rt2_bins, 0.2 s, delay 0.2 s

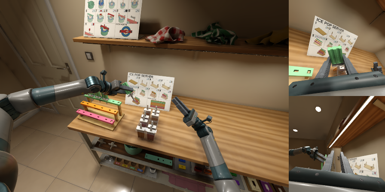R 712 -31 1127, 40 76 51, 92 -32 -24, 26. L 731 288 1127, 72 -43 -55, -3 -81 58, 46. Base. Head 14 37. Camera 140 23 1566, 77 20 -60, 25 -97 0

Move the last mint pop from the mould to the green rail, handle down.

0 128 128 128 128 128 128 204 125 160 128 166 114 127 170 128 128 128 128 128
